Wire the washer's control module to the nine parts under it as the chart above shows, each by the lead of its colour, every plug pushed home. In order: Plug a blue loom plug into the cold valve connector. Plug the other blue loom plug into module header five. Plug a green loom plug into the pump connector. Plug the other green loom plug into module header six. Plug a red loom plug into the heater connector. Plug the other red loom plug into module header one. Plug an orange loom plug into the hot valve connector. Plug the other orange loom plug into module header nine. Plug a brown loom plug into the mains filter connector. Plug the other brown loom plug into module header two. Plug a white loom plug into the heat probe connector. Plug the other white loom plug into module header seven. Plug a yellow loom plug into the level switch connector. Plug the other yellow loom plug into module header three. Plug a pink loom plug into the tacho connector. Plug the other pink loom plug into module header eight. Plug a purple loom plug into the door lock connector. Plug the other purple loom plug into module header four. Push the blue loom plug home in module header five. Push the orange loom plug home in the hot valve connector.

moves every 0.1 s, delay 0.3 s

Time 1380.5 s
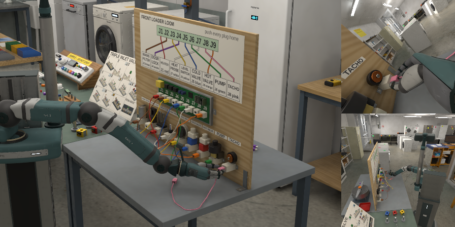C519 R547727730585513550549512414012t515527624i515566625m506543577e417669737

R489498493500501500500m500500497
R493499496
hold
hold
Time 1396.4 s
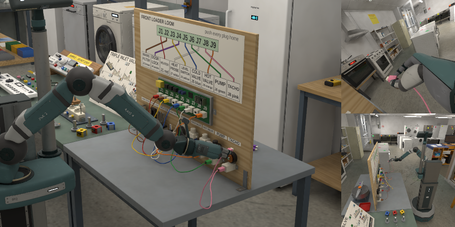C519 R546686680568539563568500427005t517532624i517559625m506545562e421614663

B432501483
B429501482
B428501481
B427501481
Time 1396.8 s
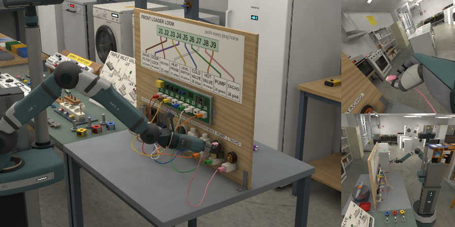C519 R533686695570539559564500423005t517532624i517559625m506545562e407614684

R500500499 B427501481
B427501480
B427502480
B428502481
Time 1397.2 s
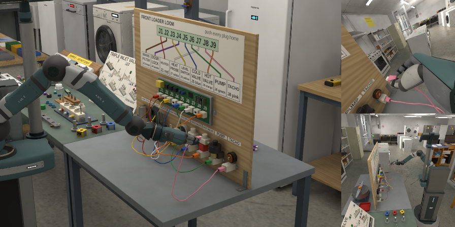C519 R519686712574539555560500420005t517532624i517559625m506545562e392614708

B432501484
B434501485
B437501483
B439501484
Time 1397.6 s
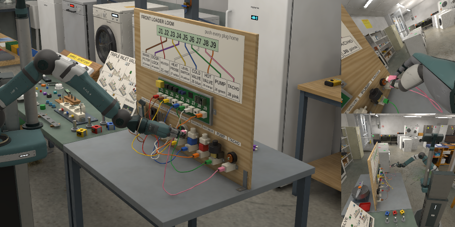C519 R505686729577539551555500416005t517532624i517559625m506545562e379614732

B443501486
B447501487
B452501488
B457501490
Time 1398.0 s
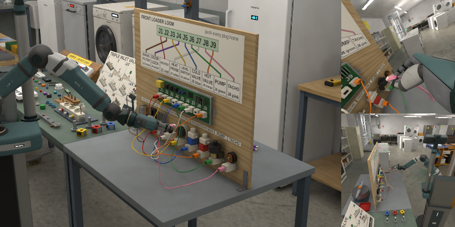C519 R494686746579539547551500414005t517532624i517559625m506545562e368614755

B462501491
B468500493
B474500494
B480500494
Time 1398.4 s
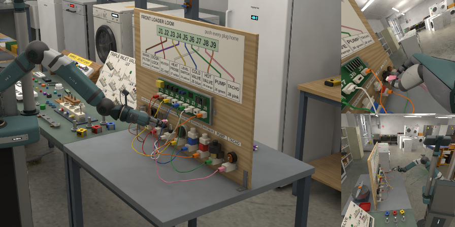C519 R486686757581539544548500412005t517532624i517559625m506545562e360614773

B486500495
B493500498
hold
hold
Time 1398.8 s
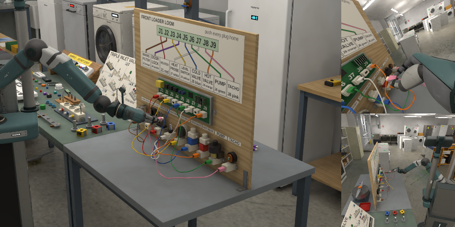C519 R482686766582539542546500411005t517532624i517559625m506545562e357614783

Rt501515495 B500500500
hold
hold
R501499498
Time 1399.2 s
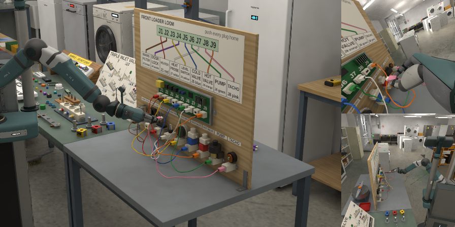C519 R481686767582539542545500411005t517532624i517559625m506545562e356614785

R509494493500501501500
R519489488
R527486485500501502500
R532486486500501502500
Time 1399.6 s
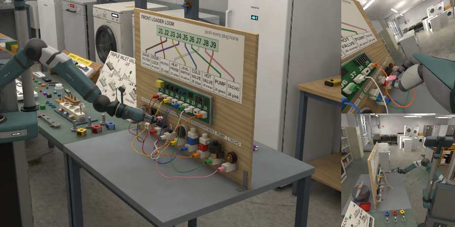C519 R481686767582539542545500411005t516532624i517560625m506545562e356614785

R535492498500499501500
R536500510500498501500
R534505517500497500500
R528506518500497500500
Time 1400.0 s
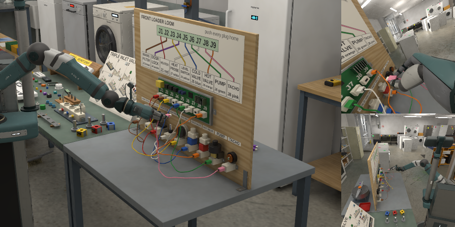C519 R492681762582541541544502410005t516532624i517560625m506545562e360619783

R520504514
R513502510500499499500
R509502507500499499500
R508501506
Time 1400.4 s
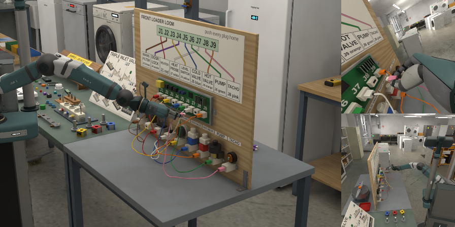C519 R507682768579542544548502412005t516532624i517560625m506545562e369631784

R508501506500499500500
R507501505
R504501503
hold
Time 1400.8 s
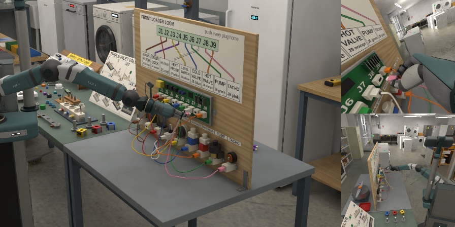C519 R511683771579541546550502413005t516532624i517560625m506545562e372637786

hold
hold
hold
hold
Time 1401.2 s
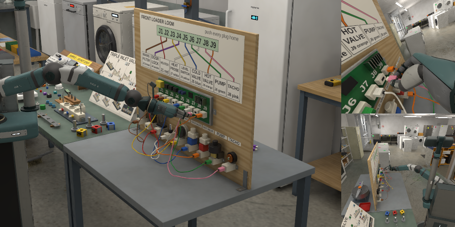C519 R514683773578541547550502414005t516532624i517560625m506545562e373640786

hold
hold
hold
R503500502500500499500
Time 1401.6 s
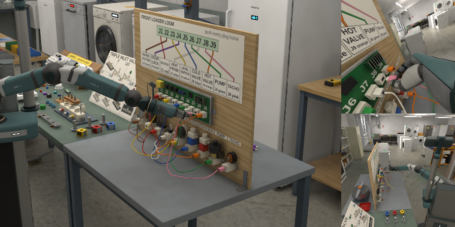C519 R514683773578541547550502414005t516532624i517560625m506545562e373640786

R506500504501500498500
R507501504
R507500504500499499500
R505500504
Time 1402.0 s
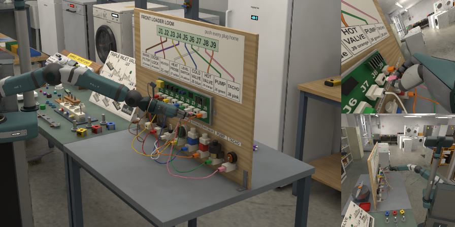C519 R515683773579540547551502414005t516532624i517560625m506545562e373641786

R504499503
R503498503503501496500
R502498503506502492500
R501499502507502490500
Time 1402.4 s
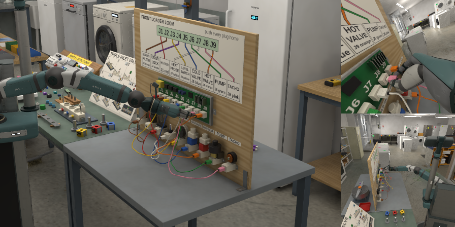C519 R518683775579539548551502414005t516532624i517560625m506545562e375645787

R501501502508502489500
R502501501508502489500
R501502501507501490500
R501501501504501494500
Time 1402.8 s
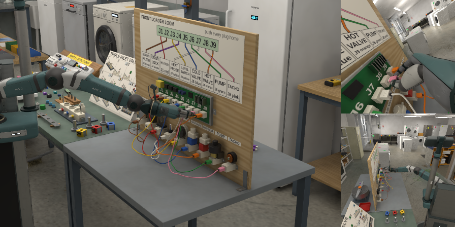C519 R518682775584526548549503413005t515532624i516560625m506545562e375646787

hold
hold
hold
hold
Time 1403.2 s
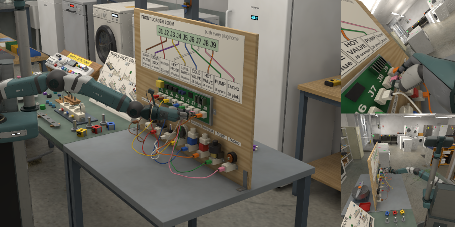C519 R518682776586513549549504413005t515532624i517560625m506545562e376649787

hold
hold
hold
hold
hold
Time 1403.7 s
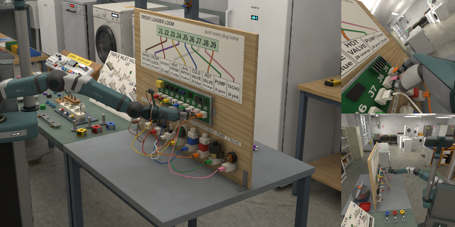C519 R518682776586513549549504413005t515532624i517560625m506545562e376649787

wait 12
R502500501
Rt502518494i503480492
R503500501t502519494
R503500501500500499500i502479492
hold
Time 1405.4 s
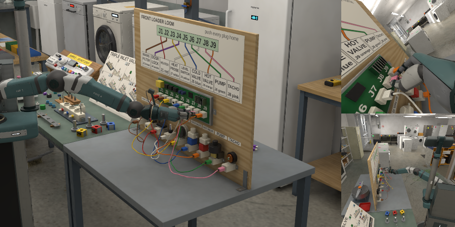C519 R519682776586513549549504413005t515533624i517560625m506545562e376649787

R503501501500500500500
hold
hold
hold
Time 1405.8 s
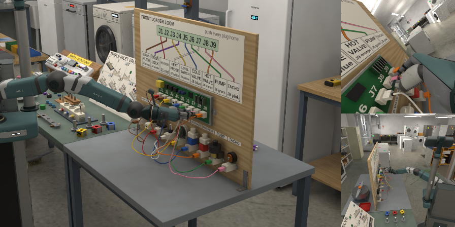C519 R519682776586512549549504413004t514532624i516559625m506545562e376650787

hold
hold
hold
hold
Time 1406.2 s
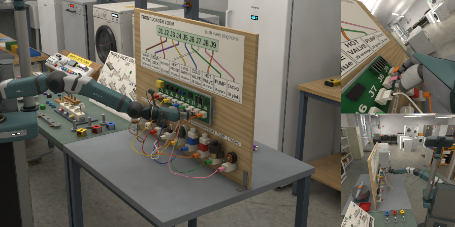C519 R519682776586512549549504413004t514532624i516559625m506545562e376650787

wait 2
R503501502
R504501502t504526490i505474488
R504501503t504527489i506473487
R504501503
hold
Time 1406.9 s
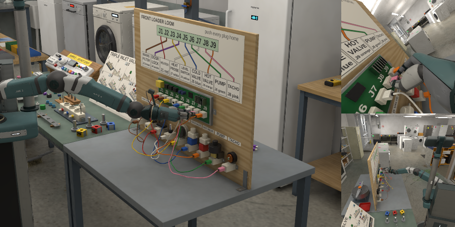C519 R519682776586512549549504413004t514532624i516559625m506545562e376650787

R504502502
hold
hold
R505502503t504531487i506469484
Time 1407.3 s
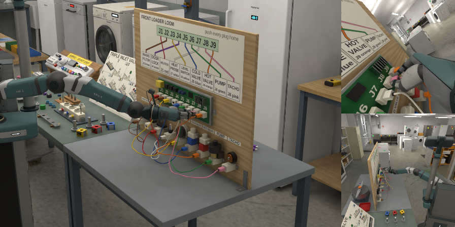C519 R519682776586512549549504413004t514533624i516559625m506545562e377650787

R506502504t505533485i507467482
R506503504t505534485i507466482
R507503504
hold
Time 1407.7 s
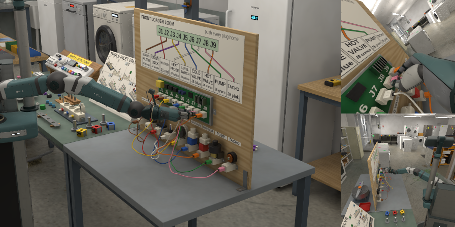C519 R519682776586512549549504413004t514533624i516559625m506545562e377651787

Rt506534484
R503502502500500501500
hold
hold
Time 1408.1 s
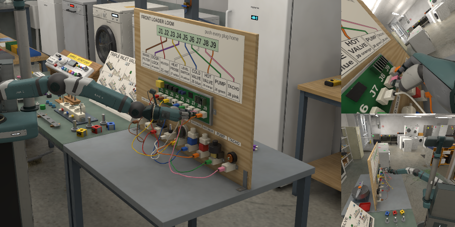C519 R520682777586512549549504413004t514533624i516559625m506545562e377652787

hold
hold
hold
R504502503t506538481i508463478
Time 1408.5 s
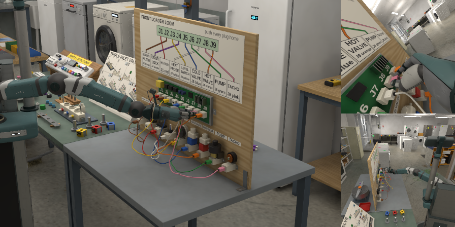C519 R520682777586513549549504413004t514533624i516559625m506545562e377652787

R505502504t506540479i508461476
R506502504
R507502504i509460476
R507502504500500500500
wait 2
R504503503t506535483i507465481
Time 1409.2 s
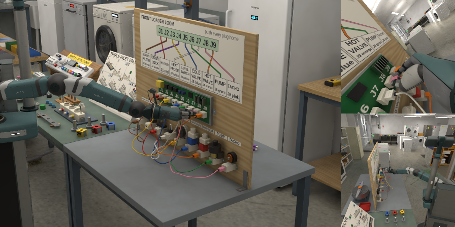C519 R520682777586513549549504413004t514533624i516559625m506545562e377653787

R502503502t505530488i506470486
R501503501t504526490i505473488
R500502500t503524491i504475489
Rt503517494i503481492m500500502
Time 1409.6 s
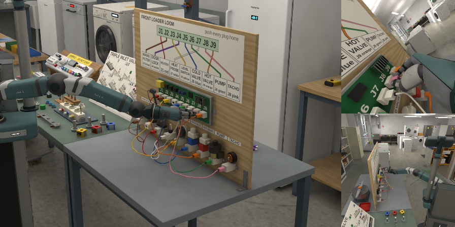C519 R520682777586512549549504413004t514533624i516559625m506545562e377653787

R500502501t501505498i500495497m500499505
Rt500496500i498505499m500499510
Rt500495501i499506500m500499507
Rt500494501i499505500m500500505
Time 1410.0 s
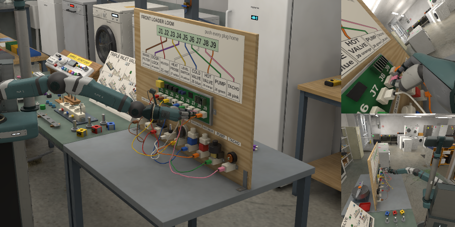C519 R520682777586512549549504413004t515533624i516560626m506545563e377651787

R500500499m500500505
Ri500501500m500501505
R500500501m499501506
Ri500499500m499502505
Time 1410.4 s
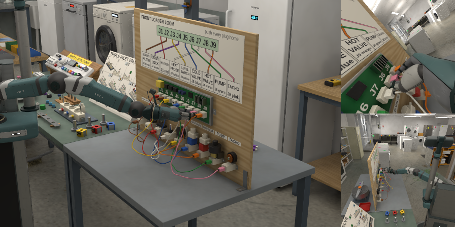C519 R520683777586513549549504413010t515529624i515566625m506543570e377651788

Rt501498500
hold
R501500500m500501502
hold
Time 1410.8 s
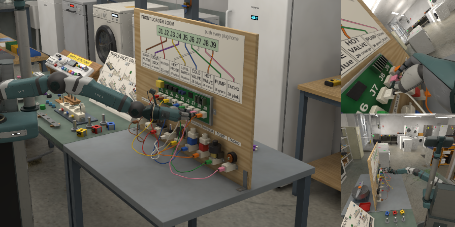C519 R520683777586513549549504413011t515529624i515567625m506543575e377651787

Rt500497501m500501501
hold
Rm500501500
Rm500501500
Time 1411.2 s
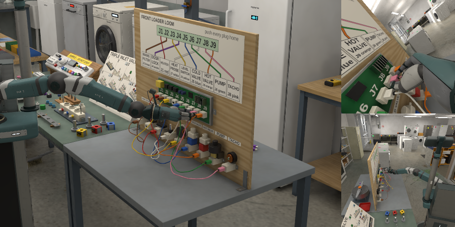C519 R520683777586513549549504413012t515528624i515566625m506544577e377651787

Rm500501499
Rt501498500
hold
hold
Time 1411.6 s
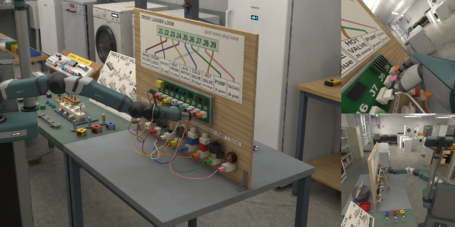C519 R520683777586513549549504413012t515528625i515566625m506544575e377651787

R497500498m500499500
R492499495500501500500
R489498493
R488498492500501500500t499497500i500503500
R484499491500502500500i500504500
R479498487500502500500
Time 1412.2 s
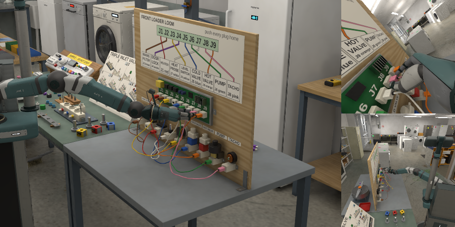C519 R519683776586513549549504413013t516526624i515566625m506544575e376649787

R468495479499503501500
R457493471498504503500
R451488468495505506500
R450483467491504509500
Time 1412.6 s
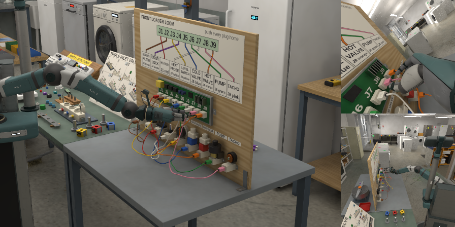C519 R511682772588513547547504412017t515524624i515569625m506543575e373640786

R452481466487503513500
R454482464482502518500
R460485467478499521500
R467488471476495523500
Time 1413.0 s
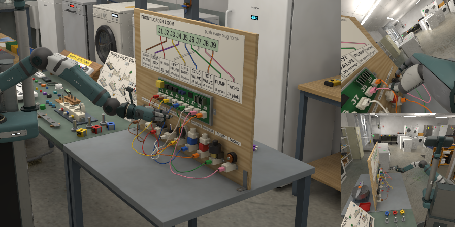C519 R494678760589520540541502409018t515524624i515569625m506543575e361620782

R472490474476493525500
R473491475478490526500
R474492477479488525500
R474493478480486525500
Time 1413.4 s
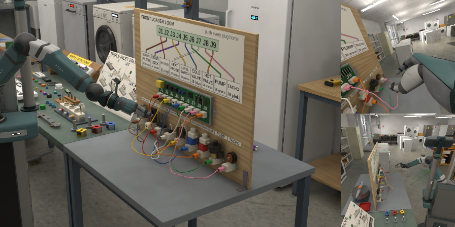C519 R473673744577558528543486411018t515524624i515569625m506543575e346606780

R474493479481485525500
R474493480483483524500
R473494481484481524500
R473496481486480524500
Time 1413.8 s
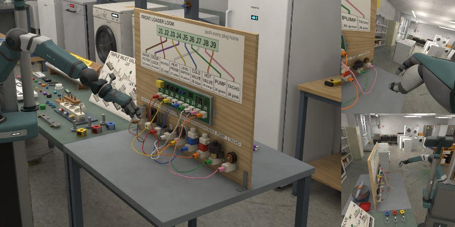C519 R460671734544588515564480426018t515524624i515569625m506543575e340602779

R473497482488478524500
R472497483489476523500
R470499484490475522500
R469501483492474521500
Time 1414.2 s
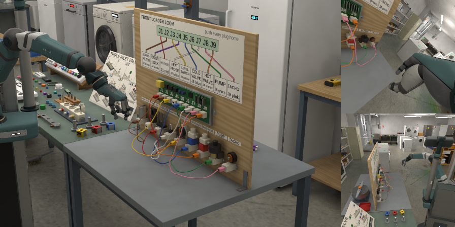C519 R449669727512599502584490447018t515523624i515569625m506543575e339602776

R467503481493473520500
R466505481494472520500
R464506482496472519500
R464507484498471518500
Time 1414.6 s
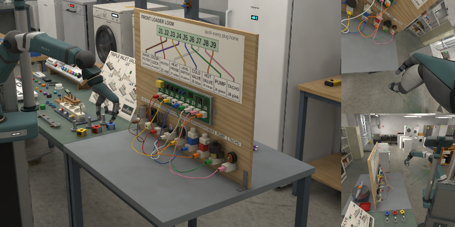C519 R433668718478596482597519485018t515523624i515569625m506543575e340604772

R463507485499470517500
R462506486501469516500
R461506487503469515500
R461506488505469514500
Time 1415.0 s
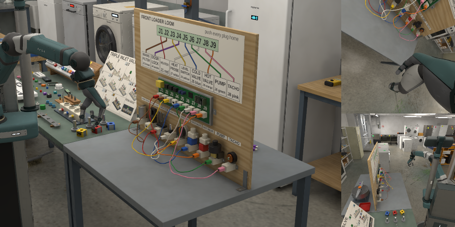C519 R417670710464586463586546523018t515523624i515569625m506543575e339605769

R460506488507469513500
R460506490509469512500
R460506491511469510500
R460505493512469508500
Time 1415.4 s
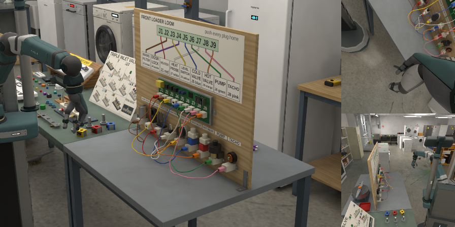C519 R401672705467580450554560559018t515523624i515569625m506543575e336604766

R460505494514470507500
R461505495516471505500
R467505496514476503500
R475504498512482502500
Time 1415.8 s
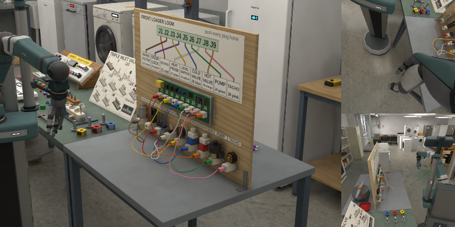C519 R384675701479583449511554584018t515523624i515569625m506543575e331603763

R486502501508489501500
R496501501
hold
hold
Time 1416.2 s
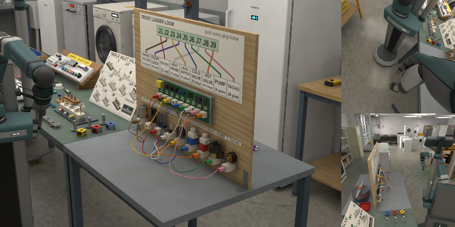C519 R369677699492592462476535591018t515523624i515569625m506543575e327603760

hold
hold
hold
B504500501
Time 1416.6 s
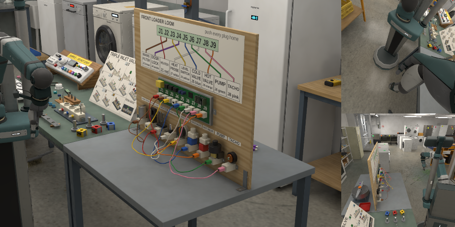C519 R368677700493593464473533591018t515523624i515569625m506543575e327603760

B509500502
B515500504
B521500506
B527500508
B532500509
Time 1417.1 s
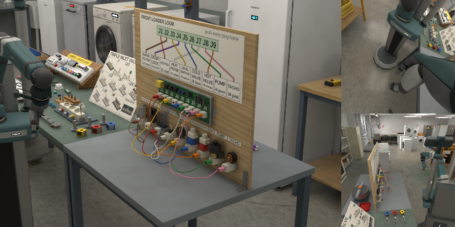C519 R369677699493593464473533591018t515524624i515569625m506543575e328603759

B537500510
B542501512
B547501513
B551501513
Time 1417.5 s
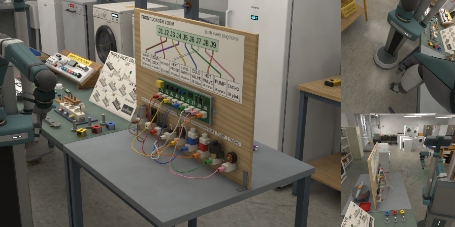C519 R375677689494593464471533590018t515523624i515569625m506543575e332603749

B555501513
B559501515
B563501516
B565501517
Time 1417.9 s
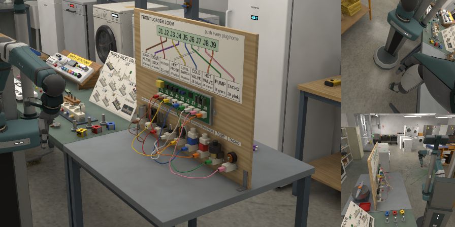C519 R385677673495593464468533589018t515523624i515569625m506543575e340603731

B568501518
B570501519
B572501520
B572502520
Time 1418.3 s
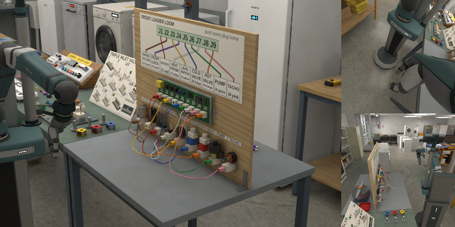C519 R400677652497593464463533587018t515523624i515569625m506543575e352603708

R500500501 B573502520
B574501518
R500500499 B574501518
B573502520
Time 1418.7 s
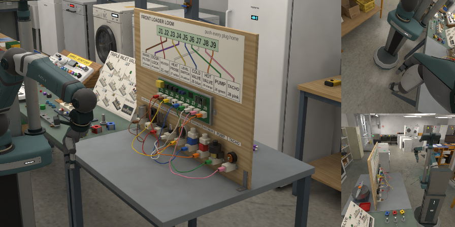C519 R418677629499593464458533585018t515523624i515569625m506543575e367603682

B572502520
B570501518
B568501517
B566501518
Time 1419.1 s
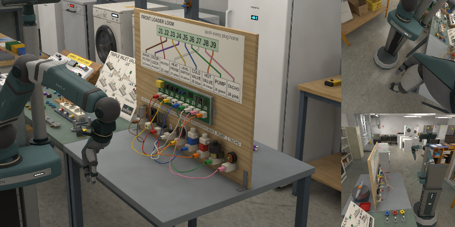C519 R438677607501593464453533582018t515523624i515569625m506543575e384603656

B563501517
B559501516
B556501515
B552501513
